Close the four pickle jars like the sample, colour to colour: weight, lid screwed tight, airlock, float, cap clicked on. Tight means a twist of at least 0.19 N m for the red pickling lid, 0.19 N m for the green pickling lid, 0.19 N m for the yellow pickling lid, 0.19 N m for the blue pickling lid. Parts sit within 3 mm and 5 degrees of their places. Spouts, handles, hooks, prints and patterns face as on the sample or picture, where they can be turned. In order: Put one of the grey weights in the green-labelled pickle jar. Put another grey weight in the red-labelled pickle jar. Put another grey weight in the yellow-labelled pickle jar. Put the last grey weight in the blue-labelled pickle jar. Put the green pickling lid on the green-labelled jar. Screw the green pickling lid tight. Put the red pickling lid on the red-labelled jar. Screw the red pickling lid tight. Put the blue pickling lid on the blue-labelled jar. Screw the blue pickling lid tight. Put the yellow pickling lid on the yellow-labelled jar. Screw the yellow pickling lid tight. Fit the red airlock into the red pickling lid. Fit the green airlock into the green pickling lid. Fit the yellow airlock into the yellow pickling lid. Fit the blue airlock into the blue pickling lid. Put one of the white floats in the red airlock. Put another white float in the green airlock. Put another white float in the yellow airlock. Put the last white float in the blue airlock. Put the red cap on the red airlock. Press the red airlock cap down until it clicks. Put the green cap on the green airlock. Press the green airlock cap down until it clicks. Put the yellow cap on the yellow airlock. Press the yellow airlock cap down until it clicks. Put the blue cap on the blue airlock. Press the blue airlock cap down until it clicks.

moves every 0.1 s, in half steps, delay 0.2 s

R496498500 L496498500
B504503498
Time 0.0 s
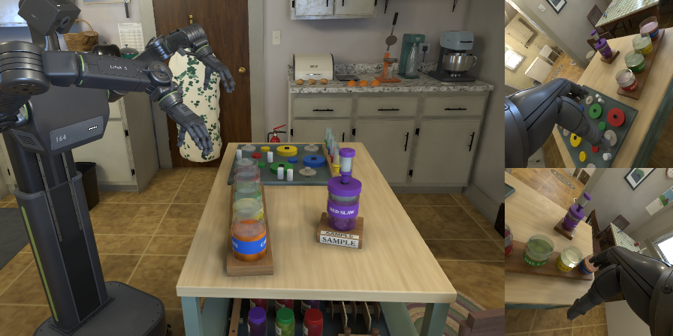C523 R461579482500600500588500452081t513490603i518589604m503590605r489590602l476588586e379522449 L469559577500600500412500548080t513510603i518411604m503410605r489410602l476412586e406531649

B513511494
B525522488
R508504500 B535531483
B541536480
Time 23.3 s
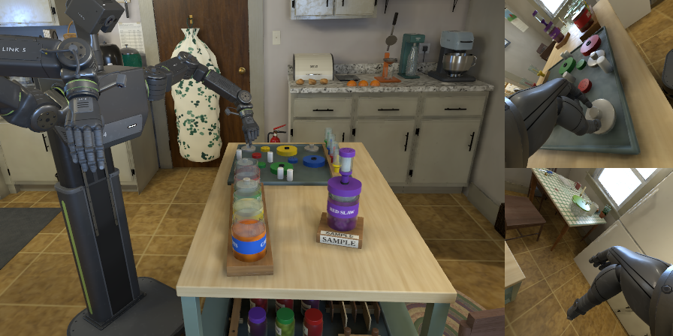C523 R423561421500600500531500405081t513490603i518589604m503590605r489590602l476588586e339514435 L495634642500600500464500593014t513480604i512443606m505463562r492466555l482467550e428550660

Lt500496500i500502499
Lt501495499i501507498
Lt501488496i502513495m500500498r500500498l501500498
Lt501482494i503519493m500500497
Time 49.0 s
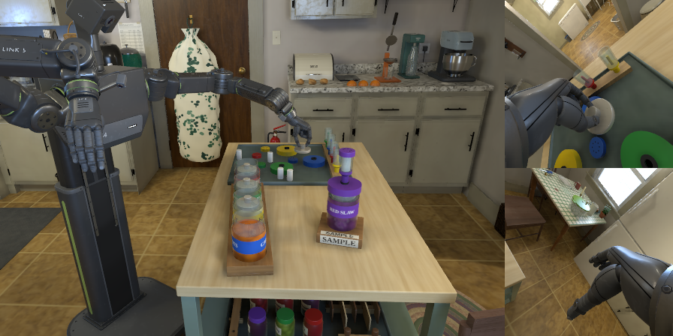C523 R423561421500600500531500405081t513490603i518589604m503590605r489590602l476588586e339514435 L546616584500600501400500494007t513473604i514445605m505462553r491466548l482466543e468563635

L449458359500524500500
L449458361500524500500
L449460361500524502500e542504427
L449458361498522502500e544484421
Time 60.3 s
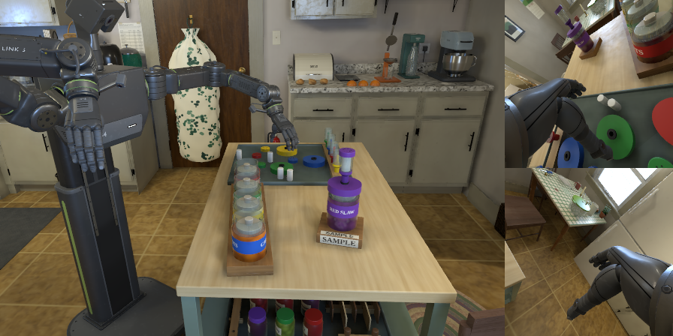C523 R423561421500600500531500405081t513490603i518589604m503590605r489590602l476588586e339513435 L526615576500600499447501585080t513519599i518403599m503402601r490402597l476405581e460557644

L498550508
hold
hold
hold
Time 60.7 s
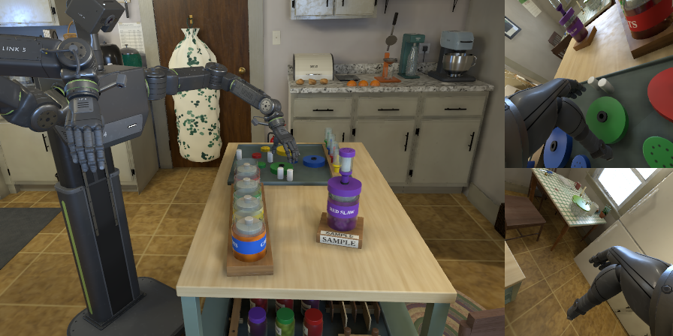C523 R423561421500600500531500405081t513490603i518589604m503590605r489590602l476588586e339513435 L527628581500600499448500586080t513519599i518403599m503402601r490402597l476405581e461559643

hold
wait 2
L498498498
L496498494
hold
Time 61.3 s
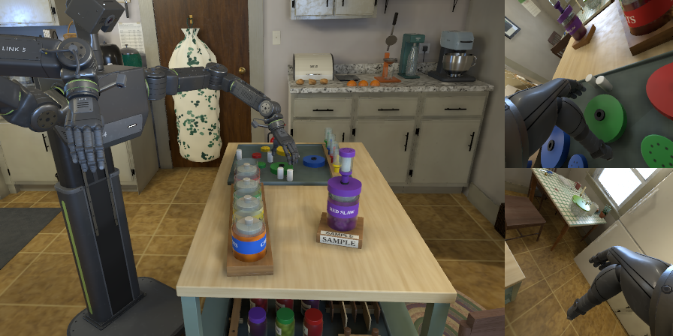C523 R423561421500600500531500405081t513490603i518589604m503590605r489590602l476588586e339513435 L527630581500600500448500586080t513519599i518403599m503402601r490402597l476405581e461559643

hold
hold
hold
L498506502
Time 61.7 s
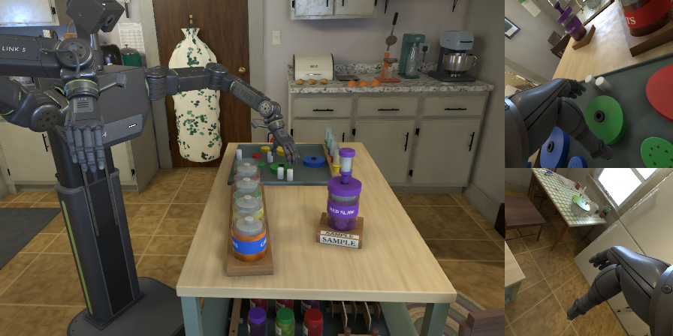C523 R423561421500600500531500405081t513490603i518589604m503590605r489590602l476588586e339513435 L527630580500600500448500586080t513519599i518403599m503402601r490402597l476405581e461559643

L498514502
L498528502
L498536500t500497501i500501501m500504502r500502501l500508506
L498540500t500495502i500504502m500506503r500504503l500509507
L498538500i500504503
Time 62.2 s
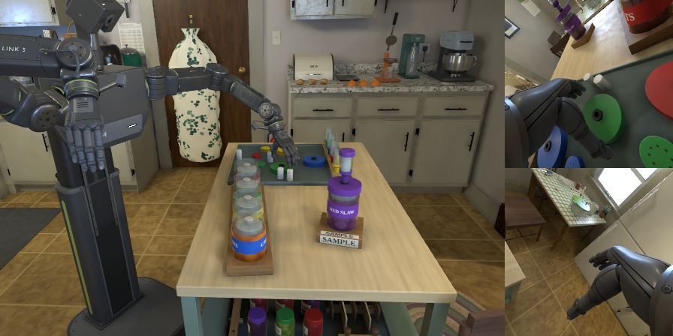C523 R423561421500600500531500405081t513490603i518589604m503590605r489590602l476588586e339513435 L527632581500600500448500586080t513519599i518403599m503402601r490402597l476405581e461559643

L496528502t500497502i500504503m500505503r500504503l500504502
L496516500i500504502m500505502r500505503
Lt500499501i500507503m500505501r500506502
Lt500496502m500505501r500506501l500499500
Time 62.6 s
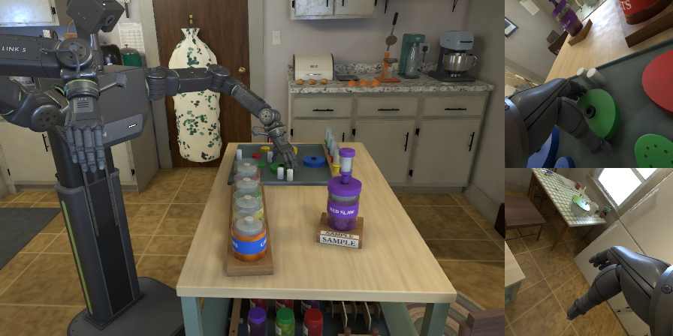C523 R423561421500600500531500405081t513490603i518589604m503590605r489590602l476588586e339513435 L527638581500600500448500586080t513514601i517407603m503409605r490407601l476415587e463561641

Lt500496502m500506500r500506500
Li500498499m500505500r500505500
Lt500497501i500499500m500501500l501503502
Lt500492502i500502500
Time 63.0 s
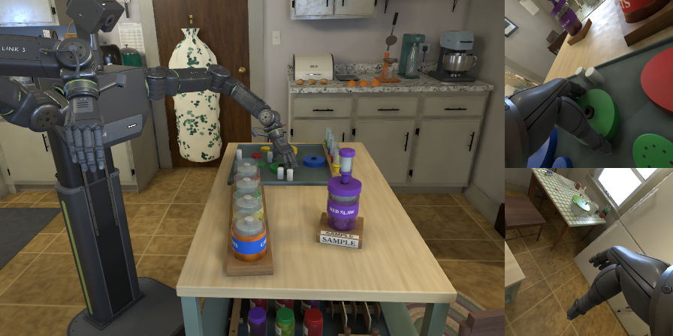C523 R423561421500600500531500405081t513490603i518589604m503590605r489590602l476588586e339513435 L527638581500600500448500586080t513513602i518411604m503414605r490414602l476414587e463561641

Lt500487503i500505502m500503501
Lt500489503
Lt500488503i500508503m500509500r500504500l500503501
Li500510503
hold
Lt499486503i499507502r500501500
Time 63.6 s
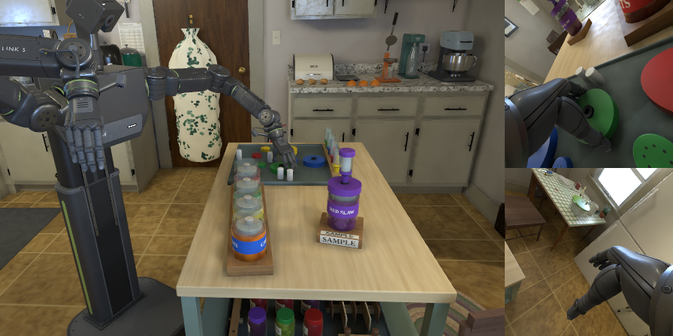C523 R423561421500600500531500405081t513490603i518589604m503590605r489590602l476588586e339513435 L527638581500600500448500586080t513511603i518410604m503413605r490417602l477418589e463561641

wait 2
L498484500500498500500
L498462500500496500500
L500428500500492500500
L498398496500490500500
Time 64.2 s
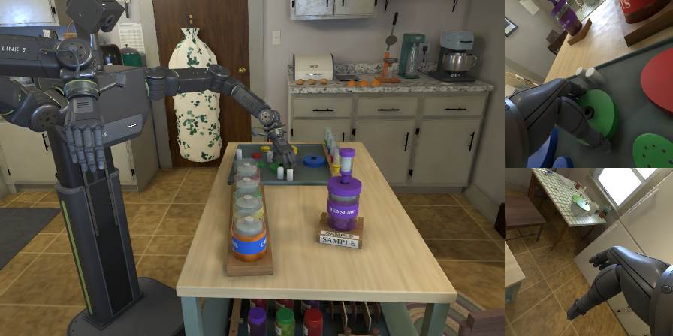C523 R423561421500600500531500405081t513490603i518589604m503590605r489590602l476588586e339513435 L527638581500600500448500585080t513511603i517412605m503414605r490418602l477420589e463561641

L499382476500484500500
L497382450500482500500
L498402416500480500500
L497426388500480500500
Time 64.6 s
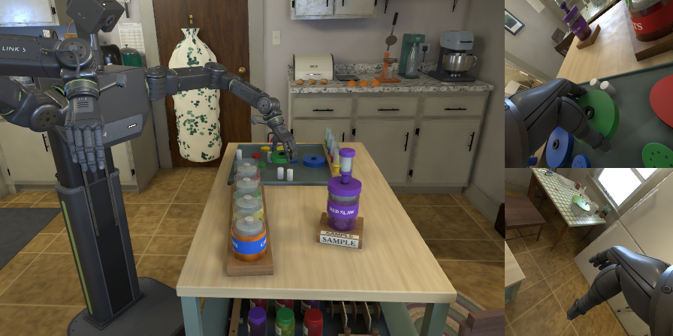C523 R423561421500600500531500405081t513490603i518589604m503590605r489590602l476588586e339513435 L527623579500600500443500582080t513511603i517412605m503414605r490418602l477420589e460558644

Re502502500 L493446368500480500500e559496445
L487456358500480500500e564494432
L479460356500482498500e564490426
L471460359500482498500
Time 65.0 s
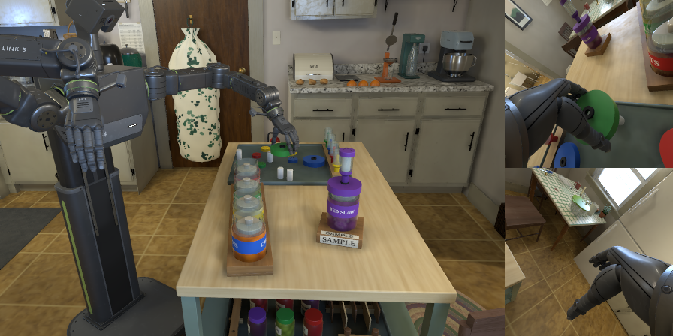C523 R423561421500600500531500405081t513490603i518589604m503590605r489590602l476588586e339513435 L526612563499600500435499576080t513511603i517412605m503414605r490418602l477420589e465558640

L461462361498482498500
L453462363498480500500t499487504i500505502m501507501r500502501
L445462367498480500500
L437462369498480500500e550482395
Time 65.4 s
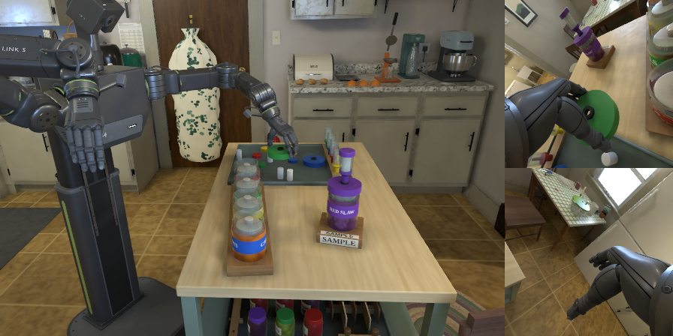C523 R423561421500600500531500405081t513490603i518589604m503590605r489590602l476588586e339513435 L522607541500600501428500569080t513511603i517412605m503414605r490418602l477420589e474556628

L429462374498482500500r500500499
L421462378498482500500
L411464384500482500500e533472381
Re502504498 L407468390500482500500i499504501m501506500r500502501e525452379
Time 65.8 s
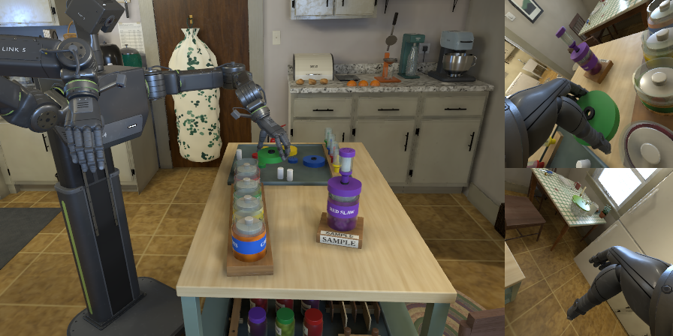C523 R423561421500600500531500405081t513490603i518589604m503590605r489590602l476588586e339513435 L513601522500600500421500561080t512512603i518412605m503415605r490418602l477420589e482554613

L412492402500480500500e515442382
L424520420500480498500e507448392
L447540447e502462418
L471546473t501486504r500500499e499472446
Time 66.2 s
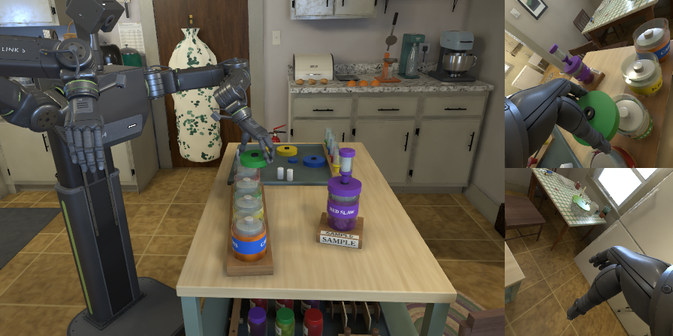C523 R423561421500600500531500405081t513490603i518589604m503590605r489590602l476588586e339513435 L499598505499600500415499553080t512512603i518412605m503415605r489419602l477420589e486549596

L488536490498496500500e497482468
Le498488486
Li498503501r500502501
Li500504501m500504500r500503501
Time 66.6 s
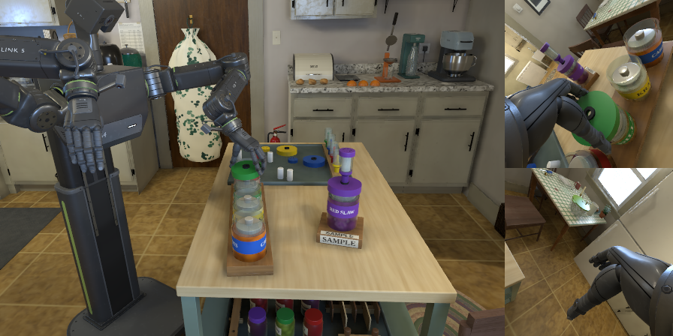C523 R423561421500600500531500405081t513490603i518589604m503590605r489590602l476588586e339514435 L495604500500600500413500549080t513512602i518413605m503415605r489418602l477420589e486543585

L498500502t500493501i500503501m499502500l500501501
Lr500501500
Lt499508498i500495499m500501500l500503502
Lt499505498i501498499m500505500r500504500l500504501
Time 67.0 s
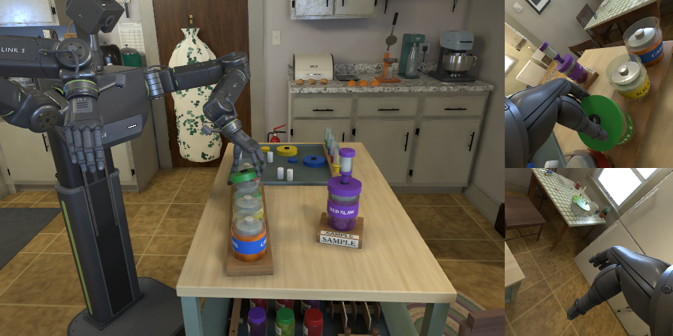C523 R423561421500600500531500405081t513490603i518589604m503590605r489590602l476588586e339514435 L495605500500600500413500549064t513497607i517419607m503421605r489421602l477420590e486542585

Li501498499l500504501
Lt500499499i500500499m500505500r500504500l500505501
Lt500498500i500498499m500499500r500504500l500507501
Lt500497500r500504500l500507501
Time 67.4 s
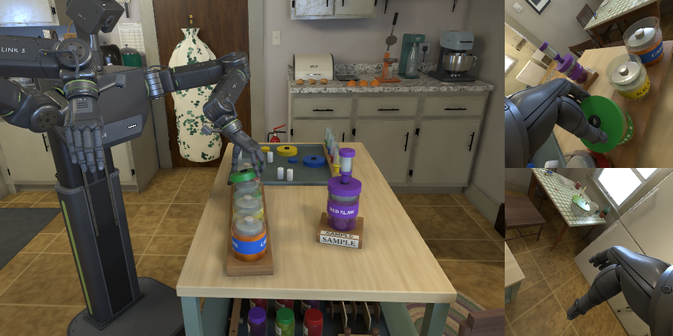C523 R423561421500600500531500405081t513490603i518589604m503590605r489590602l476588586e339514435 L495605500500600500413500549067t512501605i518420607m503423605r489425602l477424591e486542585

Lt500496500i500494498r500505500l500505500
Li500492498r500505500l500504500
Lt500497500r500499500l500504500
Lt500497500r500499500l500504500
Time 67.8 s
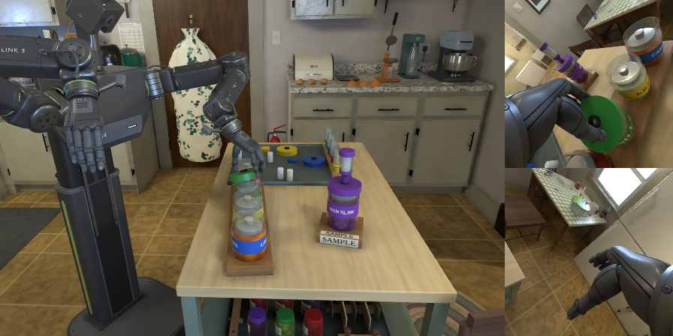C523 R423561421500600500531500405081t513490603i518589604m503590605r489590602l476588586e339514435 L495605500500600500413500549064t512497605i517420607m503422605r489428602l477432592e486542585

Lt500497500l500504500
Lt500497500l500504500
Lt500497500l500504500
Lt500497500l500505500
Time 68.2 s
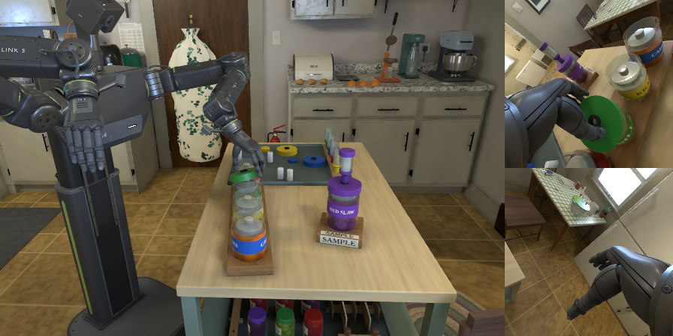C523 R423561421500600500531500405081t513490603i518589604m503590605r489590602l476588586e339514435 L495605500500600500413500549064t512494605i517413605m503422605r489427602l477438592e486542585

Lt500497500l500505500
Lt500497500l500505500
Lt500497500l500506500
Lt500497500l500506500
Lt500497500l500506500
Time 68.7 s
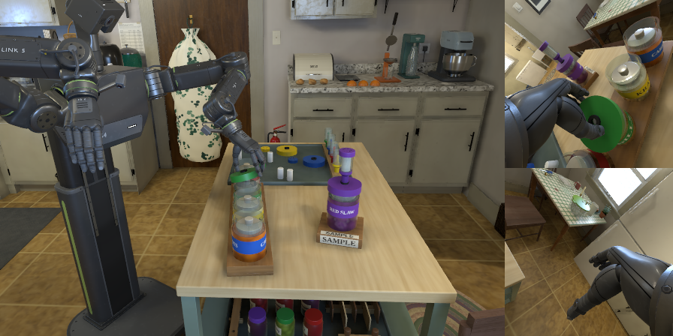C523 R423561421500600500531500405081t513490603i518589604m503590605r489590602l476588586e339514435 L495605500500600500413500549060t513490605i517413605m503422605r489427602l476444592e486542585

Lt500508500i500504501r500495500l499497502
Lt500517500m500495500r500488500l500468497
Lt500522498i500497499m500489500r500484499l500466495
Lt500521495i500489495m500485497r500483497l501469490
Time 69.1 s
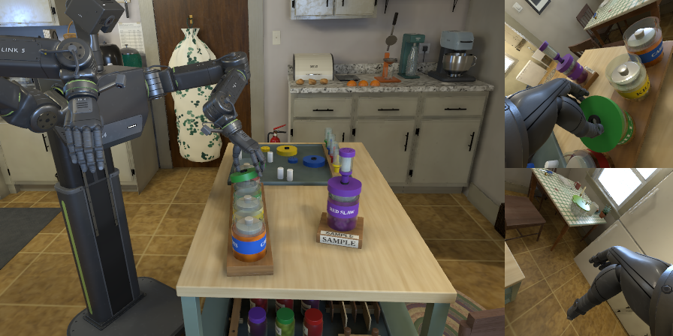C523 R423561421500600500531500405081t513490603i518589604m503590605r489590602l476588586e339514435 L495605500500600500413500549059t513489605i517414605m503422605r489426603l476449593e486542585

Lt500518492i500484492m500483493r500483494l501479488
Lt500515492i500486492m500486492r500489494l501486490
Lt499509494r500491494l501492494
Lt500504497l500496496
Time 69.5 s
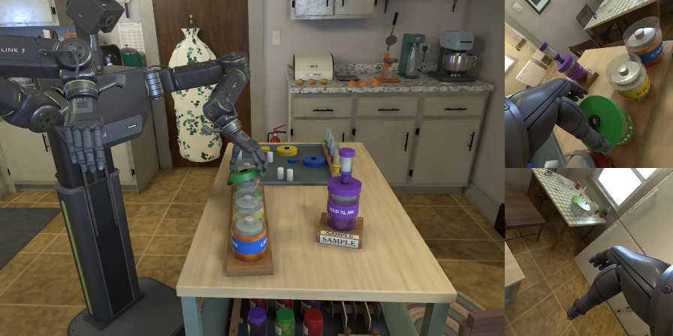C523 R423561421500600500531500405081t513490603i518589604m503590605r489590602l476588586e339514435 L495605500500600500413500549080t513517600i517404600m503404601r489403599l476408583e486542585

Ll499496496
Lm500499500
hold
hold
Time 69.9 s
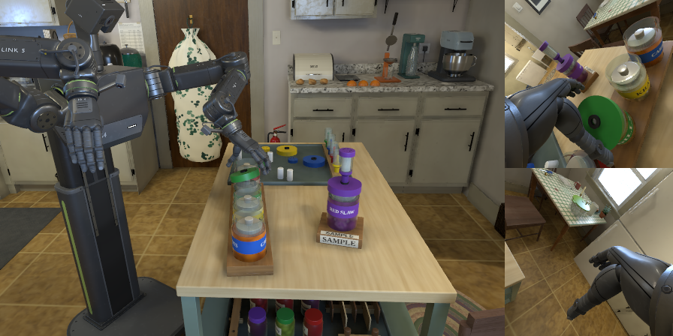C523 R423561421500600500531500405081t513490603i518589604m503590605r489590602l476588586e339514435 L495605500500600500413500549080t512523596i518398597m503398597r489397594l476403578e486542585

hold
hold
L500498504
hold
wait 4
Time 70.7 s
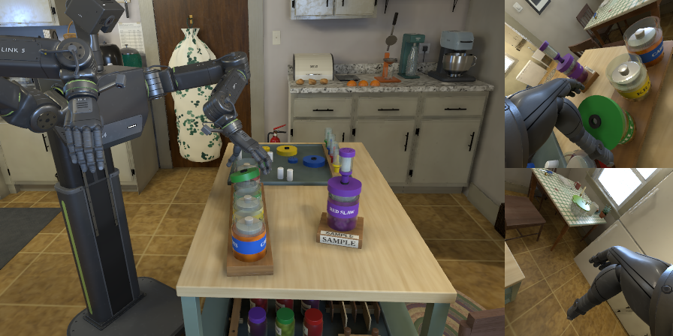C523 R423561421500600500531500405081t513490603i518589604m503590605r489590602l476588586e339514435 L495605500500600500413500549080t512523596i518398597m503397597r489397594l476400576e486542585

L498500502
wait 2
L498502504500506500500
L496508504500512500500
L496516506500522500500
L494522506500530500500
L494524506500532500500
L494526506500530500500
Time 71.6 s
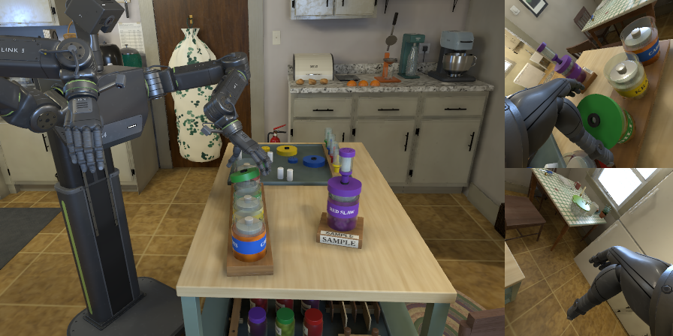C523 R423561421500600500531500405081t513490603i518589604m503590605r489590602l476588586e339514435 L494606500500600500415500553080t512523596i518398597m503397597r489397594l476400576e486543586

L496528506500522500500
L498530504
L502522500
L504514496
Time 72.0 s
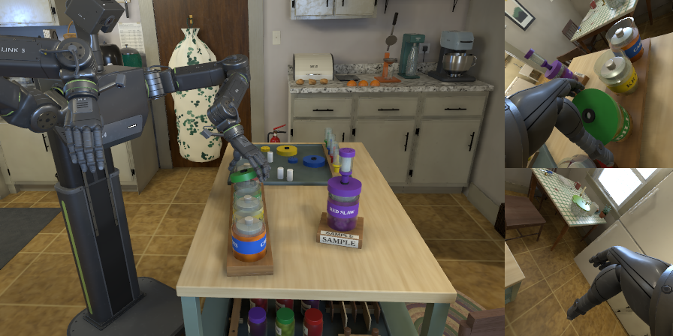C523 R423561421500600500531500405081t513490603i518589604m503590605r489590602l476588586e339514435 L494610501500600500425500566080t512523596i518398597m503397597r489397594l476400576e486546589

L506504494
L506500494
L506500494
L508500494
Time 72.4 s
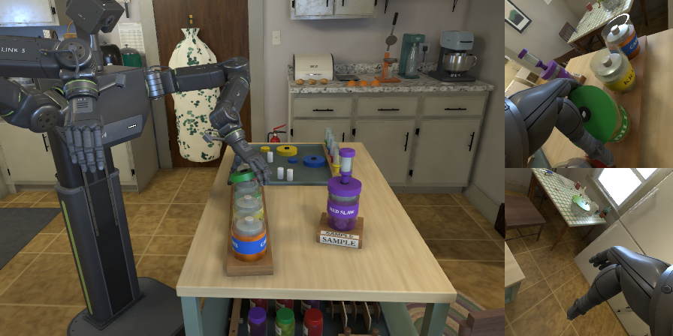C523 R423561421500600500531500405081t513490603i518589604m503590605r489590602l476588586e339514435 L494613500500600500426500567080t512523596i518398597m503397597r489397594l476400576e486547589

L508500494
L508498494
L508500494e500494488
L508500494
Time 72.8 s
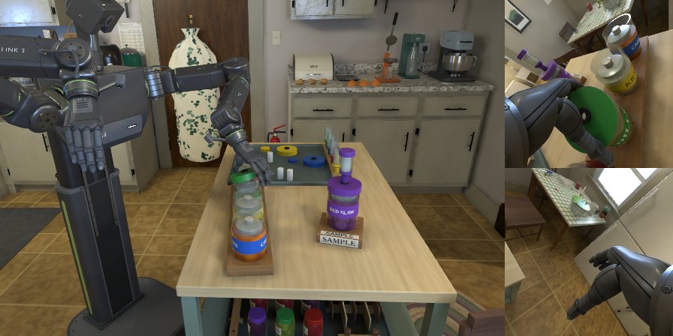C523 R423561421500600500531500405081t513490603i518589604m503590605r489590602l476588586e339514435 L496613499500600500426500567080t513524596i518398597m503397597r489397594l476400576e487548588

hold
hold
L504502498
hold
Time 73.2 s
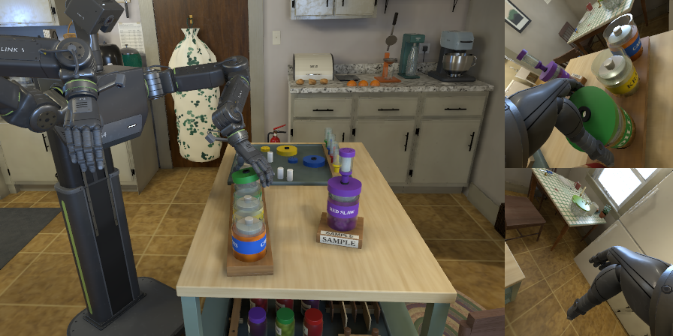C523 R423561421500600500531500405081t513490603i518589604m503590605r489590602l476588586e339514435 L496612498500600500426500567080t513524595i518398597m503397597r489397594l476400576e486547587

L498504504
L492504508
L488504512
L484502514
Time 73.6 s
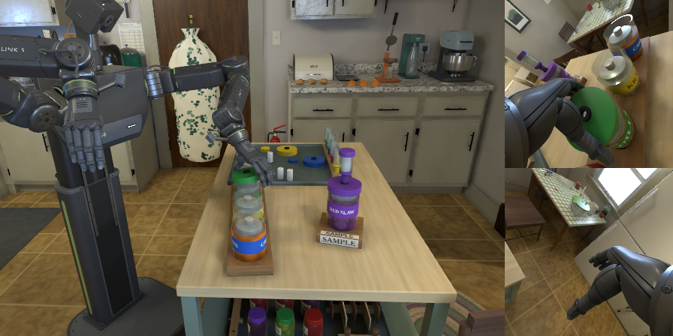C523 R423561421500600500531500405081t513490603i518589604m503590605r489590602l476588586e339514435 L496612498499600500426499568080t513524595i518398597m503397597r489397594l476400576e486546586

L486500514
hold
hold
hold
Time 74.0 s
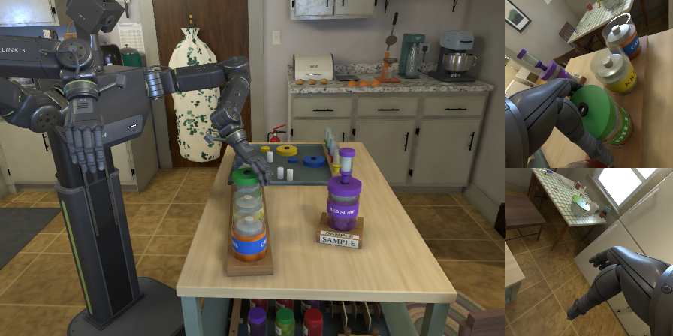C523 R423561421500600500531500405081t513490603i518589604m503590605r489590602l476588586e339514435 L495613499500600500426500567080t513523596i518398597m503397597r489397594l476400576e486547588

hold
L500498500500466500500t500498502i500504503m500503502r500502502l500501502
L500498500500430500500t500495503i500507504m500505503r500505503l501503503e501498448
L498498500500400500500t500495503m500505504r500505503l501504504e494472412
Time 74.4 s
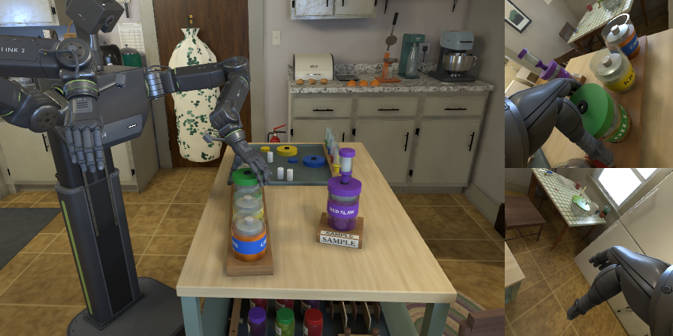C523 R423561421500600500531500405081t513490603i518589604m503590605r489590602l476588586e339514435 L494613500500600500426500567080t513523596i518398597m503397597r489397594l476400576e486547589

L498500498500388500500i500502501m500505503r500505503l500505504e483446388
L498500500502384498500t500499501m500501501r500504503l500503503e469424373
L500496502502388498500t500500499i499503501m500500499r500505504l500505504e457418371
L504480502502416496500t500496501i499506502m500501499e456422399
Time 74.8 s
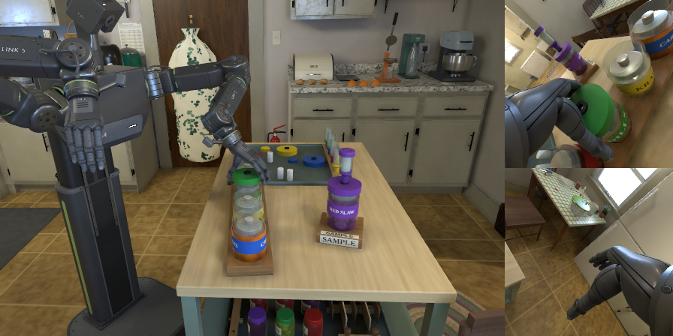C523 R423561421500600500531500405081t513490603i518589604m503590605r489590602l476588586e339514435 L494613500499600500405499532080t512519598i518403600m503402601r489402597l477405580e486544579

L504466502t500495502e460430437
L504468502500476498500t500494503i499506503m500503501r500503501l500502501e473452469
Ll500502501
Lt500496502i500503502m500503502r500503501l500502501
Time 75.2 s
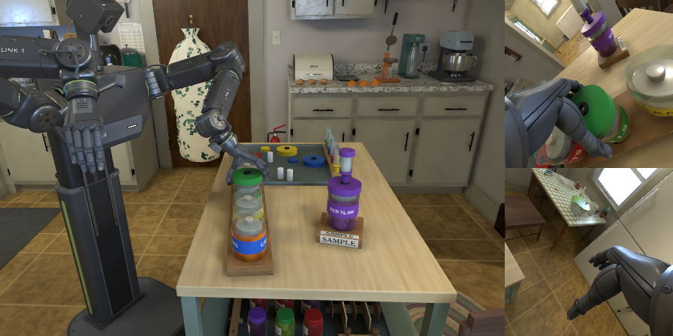C523 R423561421500600500531500405081t513490603i518589604m503590605r489590602l476588586e339514435 L495612499500600500401500484080t512516600i518406601m503404601r489407601l477409584e480532563

L500496502500500500500t500502500i500498500m500500502r500504501l500502501
Lt500499501i500501501m500502502r500505500l500502501
Lt500498502i500503502m500503503r500505500
Lt500496502m500505502r500505500
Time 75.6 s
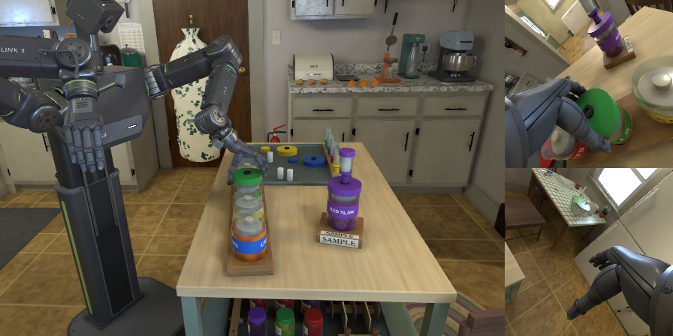C523 R423561421500600500531500405081t513490603i518589604m503590605r489590602l476588586e339514435 L495609499500600500402500480080t512512602i517410603m503406602r489410602l477412585e478529562

Lt500496501i501500500m500505501r500505500
Lt501500500m500506501r500505500
Lm500505500r500505500l500496498
Lt500501500m500506500r500500501
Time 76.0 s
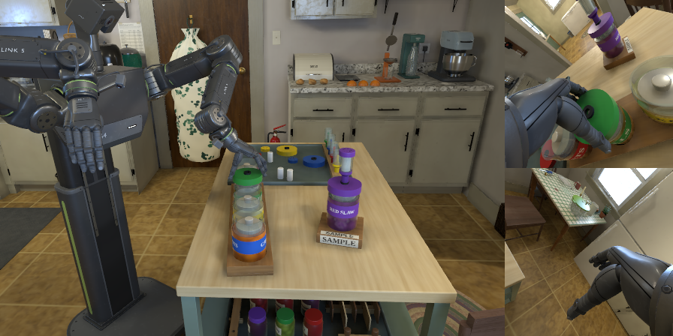C523 R423561421500600500531500405081t513490603i518589604m503590605r489590602l476588586e339514435 L495609499500600500402500480080t512511603i518409604m503411605r489417602l477413586e478528562

Lt500497501i500502501m501500500r500498500
Lt500491502i500504501l500501501
Lt500489503m500500501r501500500
Lt500489503i500505502m500504500r500501500l500502501
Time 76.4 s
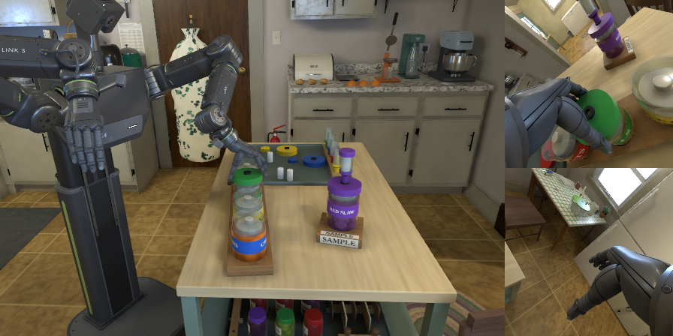C523 R423561421500600500531500405081t513490603i518589604m503590605r489590602l476588586e339514435 L496609500500600500402500480080t513513602i518410604m503414605r489418602l476409584e478528562

Lt500489504i500506502m500506500
Lt500488503
L500502502t500487504i500508503r500502500l500498499
hold
